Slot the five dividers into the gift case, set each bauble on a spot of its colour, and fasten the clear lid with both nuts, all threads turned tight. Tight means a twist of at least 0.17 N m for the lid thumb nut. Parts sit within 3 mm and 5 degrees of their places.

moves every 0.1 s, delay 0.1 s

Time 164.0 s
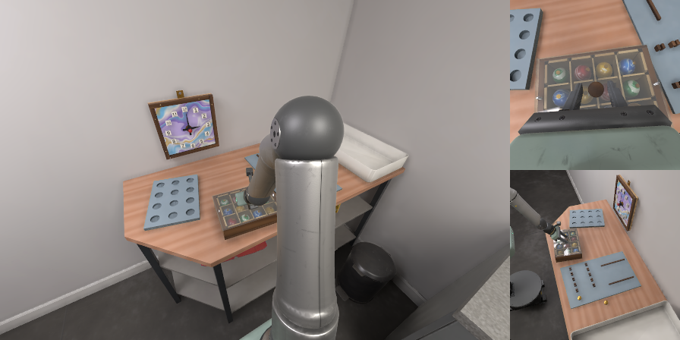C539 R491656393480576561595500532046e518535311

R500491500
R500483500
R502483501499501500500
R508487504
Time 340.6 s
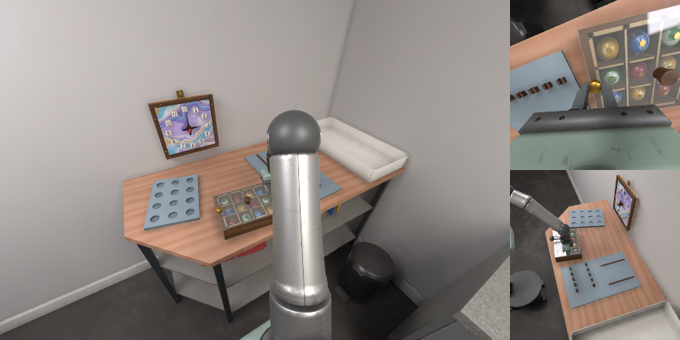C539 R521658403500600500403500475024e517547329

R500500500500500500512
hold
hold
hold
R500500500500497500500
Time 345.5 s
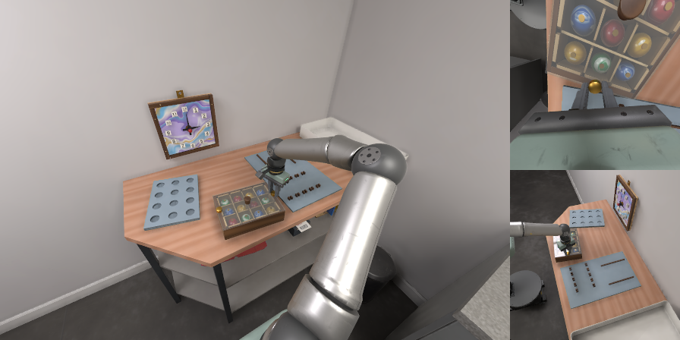C539 R521658403500600500443500582024e563563332

R500500500500553500500
R500500500500553500500
R500500500500554500500
R500500500500553500500e484489498
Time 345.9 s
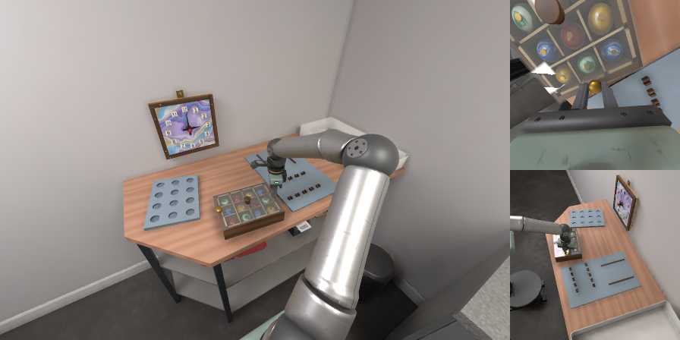C539 R521658403500600500530500595024e555557331

R500500500500553500500
R500500500500554500500
R500500500500553500500e484491499
R500500500500553500500
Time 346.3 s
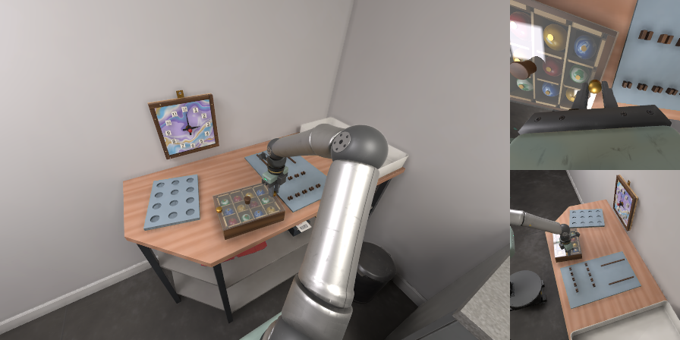C539 R521658403500600500585500552024e548553330

R500500500500553500500
R500500500500553500500
R500500500500553500500e485494499
R500500500500553500500
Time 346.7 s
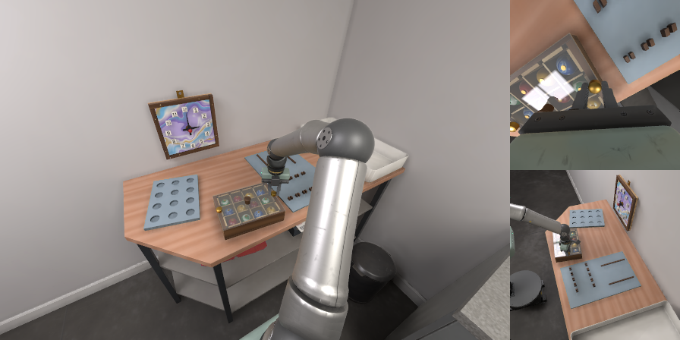C539 R521658403500600500597500474024e540550330

R500500500500553500500
R500500500500553500500
R500500500500553500500e485497499
R500500500500553500500
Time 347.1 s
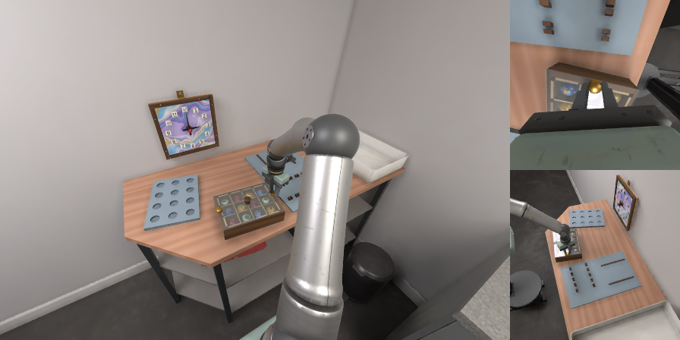C539 R521658403500600500538500408024e533548329

R500500500500553500500
R500500500500553500500
R500500500500553500500
R500500500500553500500e486499500
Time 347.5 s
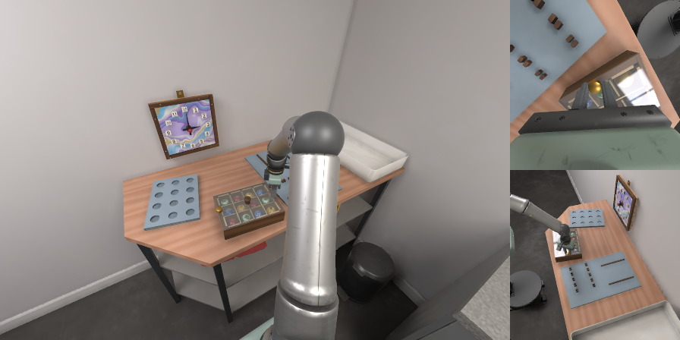C539 R521658403500600500468500405024e525547329

R500500500500553500500
R500500500500551500500
R500500500500542500500
R500500500500531500500
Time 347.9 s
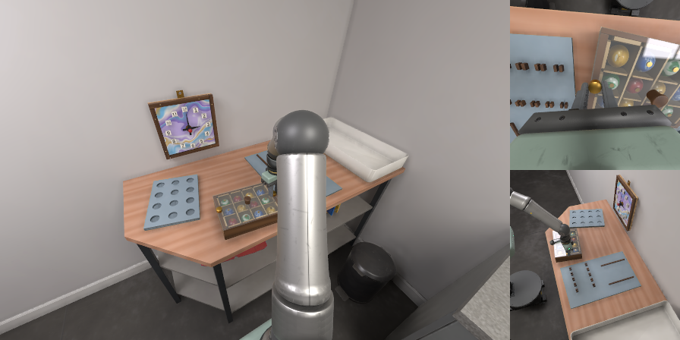C539 R521658403500600500408500460024e519547329

R500500500500517500500
hold
hold
R500500500500500500512
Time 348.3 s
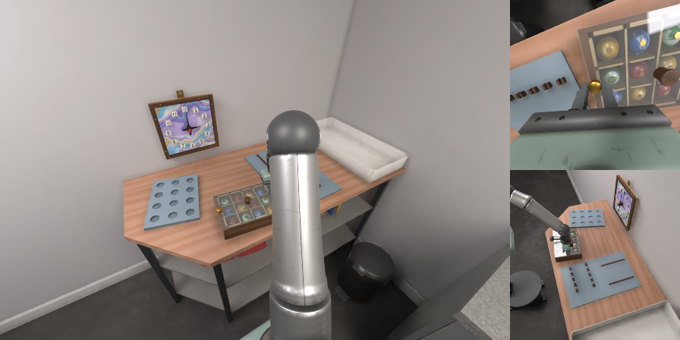C539 R521658403500600500403500475024e517547329

hold
hold
hold
R500500500500497500500
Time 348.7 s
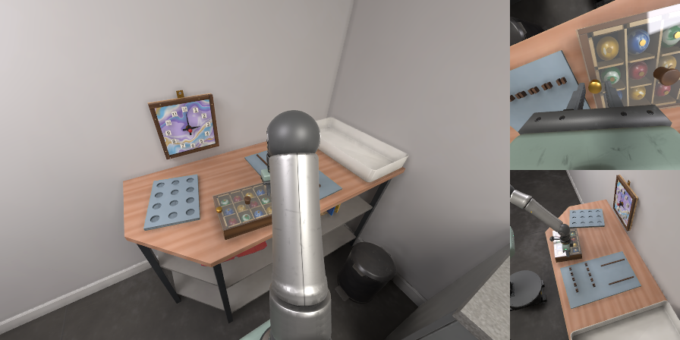C539 R521658403500600500403500475036e517547329

R500500500500485500500e508500500
R500500500500472500500
R501500500500459500500
R500500500500451500500
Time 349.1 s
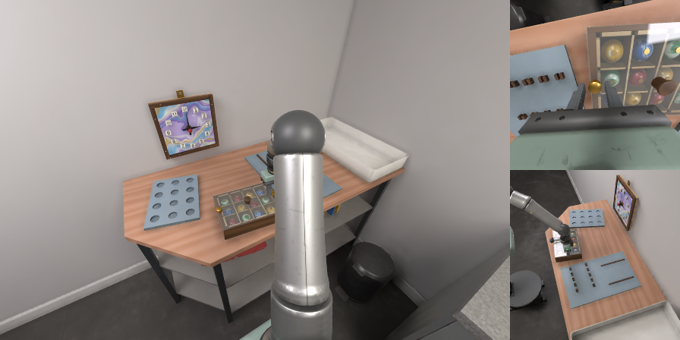C539 R521658403500600500421500439036e521547329

R500500500500448500500e517500500
R500500500500447500500
R500500500500447500500
R500500500500447500500
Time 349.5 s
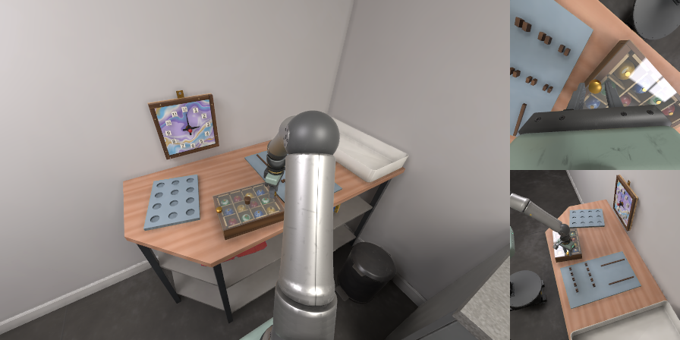C539 R521658403500600500489500401036e528547329

R500500500500447500500e519503500
R500500500500447500500
R500500500500447500500
R499500500500447500500
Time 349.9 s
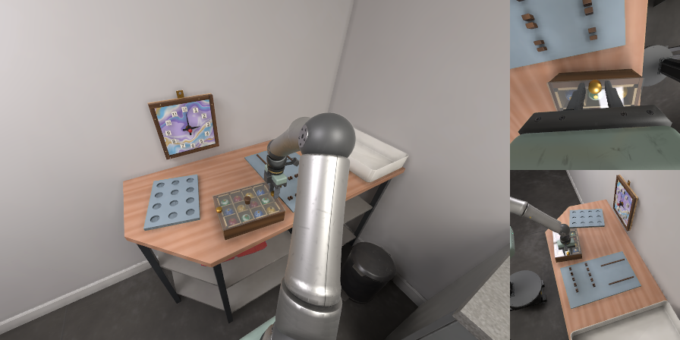C539 R521658403500600500565500424036e536548329

R500501500500447500500e519506501
R500500500500447500500
R500500500500447500500
R500500500500446500500
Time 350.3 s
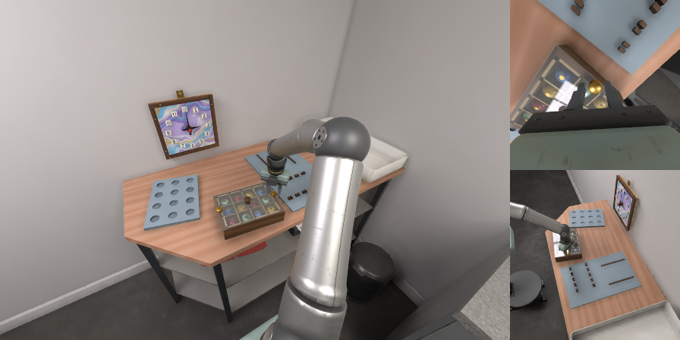C539 R521658403500600500600500494036e543551330

R501500500500447500500e519509502
R500500500500447500500
R500501500500447500500
R500500500500447500500e518510502
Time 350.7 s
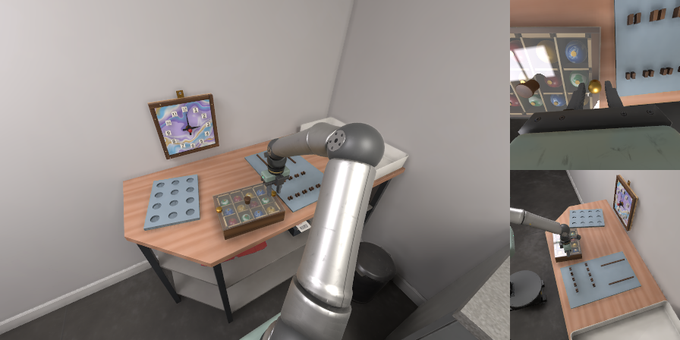C539 R521658403499600500572501569036e551555330

R500500500500447499500
R500500500500447500500e518512502
R499500500500447500500
R501500500500447500500
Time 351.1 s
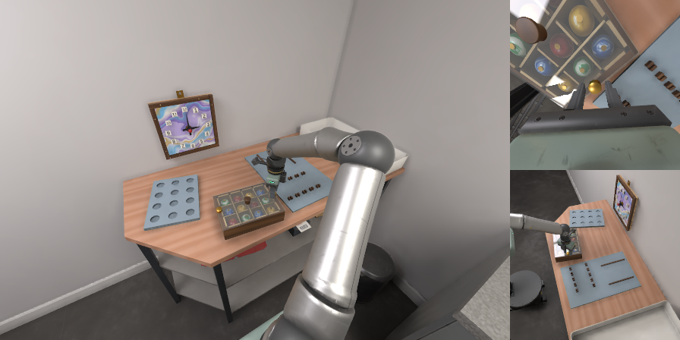C539 R521658403500600500510500600036e559560331

R500501500500446500500e517515502
R500500500500447500500
R500500500500448500500
R499500500500449500500e515515502
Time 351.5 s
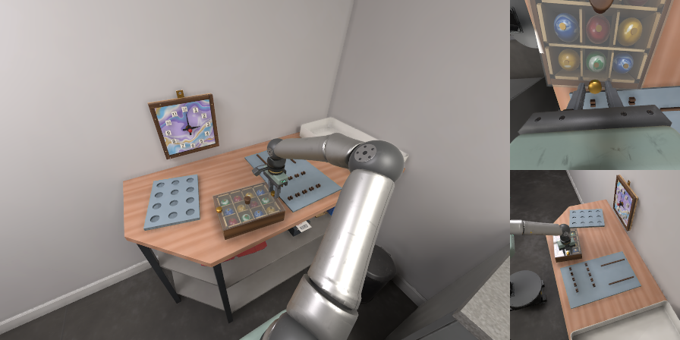C539 R521658403500600500435500576036e565566332

R500501500500458500500
R501501500500469500500
R500500500500483500500
R500500500
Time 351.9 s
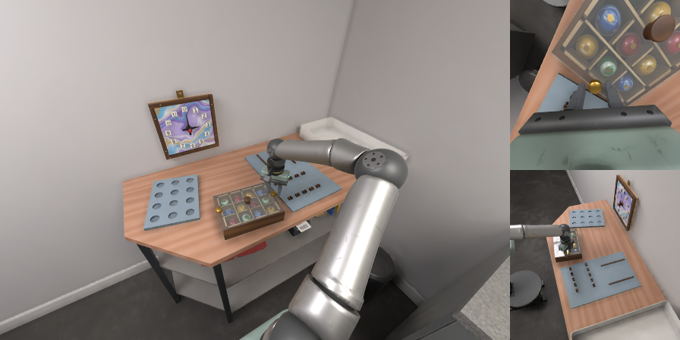C539 R521658403500600500404500528036e569570333

hold
R500500500500500500484
hold
hold
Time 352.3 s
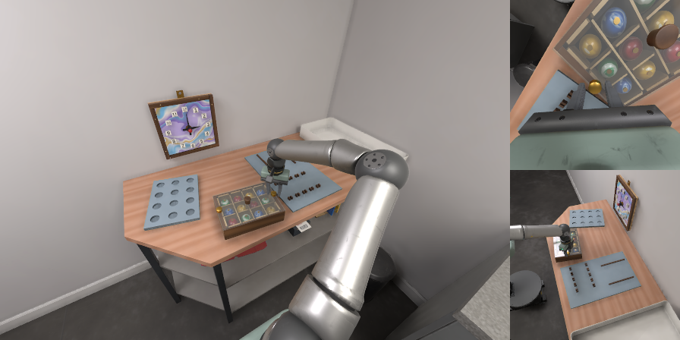C539 R521658403500600500403500526024e569570333

hold
R500500500500503500496
R500500500500515500500
R500500500500528500500e495493499
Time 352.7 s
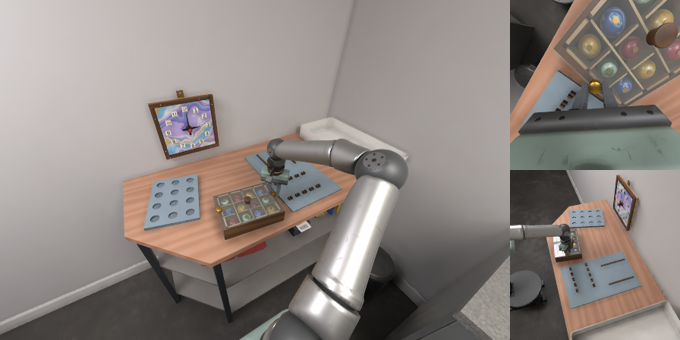C539 R521658403500600500407500536024e568569333

R500500500500540500500
R500500500500549500500
R500500500500553500500e486486497
R500500500500553500500
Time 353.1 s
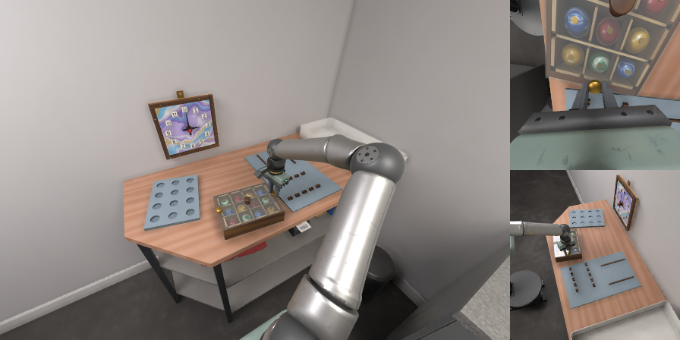C539 R521658403500600500461500592024e563564332

R500500500500553500500
R500500500500553500500e485487498
R500500500500553500500
R500500500500553500500
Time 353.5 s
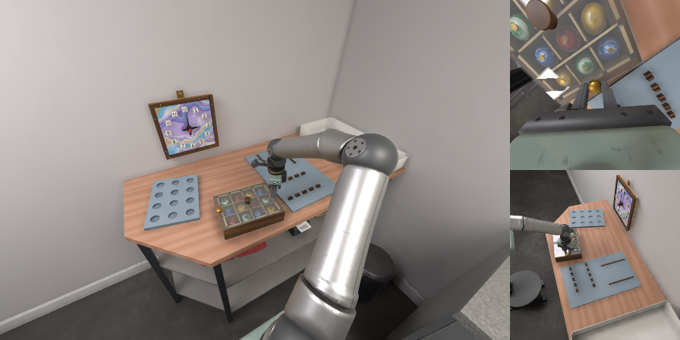C539 R521658403500600500540501592024e556558331

R500500500500553500500e483490498
R500500500500553500500
R500500500500553500500
R500500500500553500500e483491499
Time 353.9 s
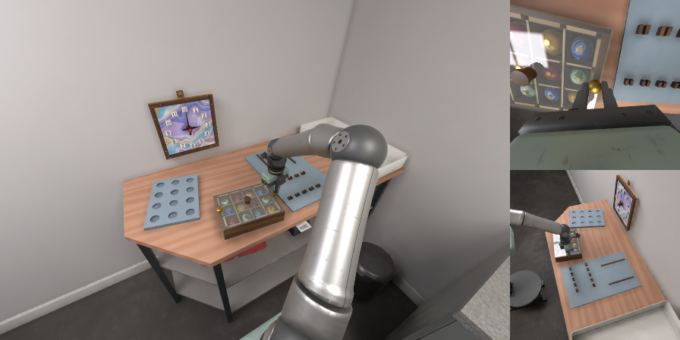C539 R521658403499600500594501534024e548553330

R500500500500553500500
R500500500500553500500
R500500500500553500500e484495500
R500500500500553500500
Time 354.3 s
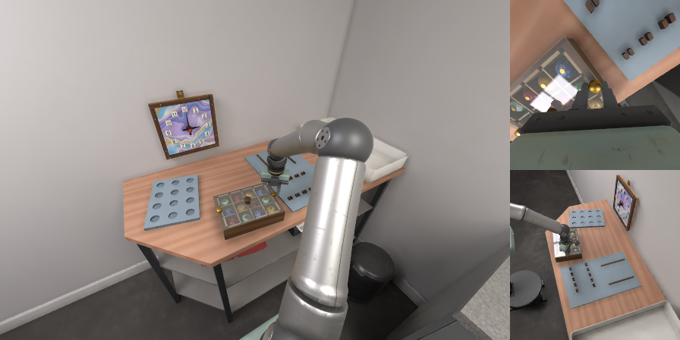C539 R521658403500600500589501455024e541550330

R500500500500553500500
R500500500500554500500
R500500500500553500500e485497500
R500500500500553500500
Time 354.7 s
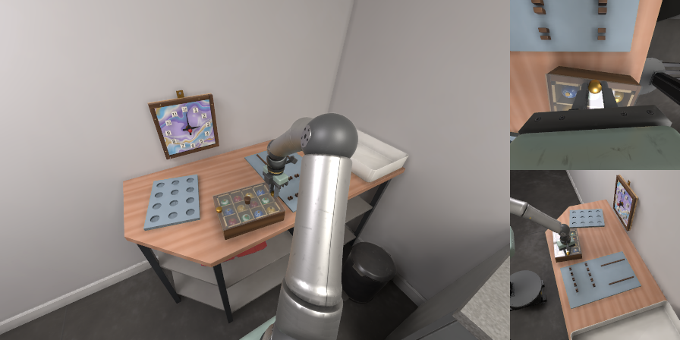C539 R521658403500600500538500408024e533548329

R500500500500553500500
R500500500500553500500
R500500500500553500500
R500500500500553500500e486499500
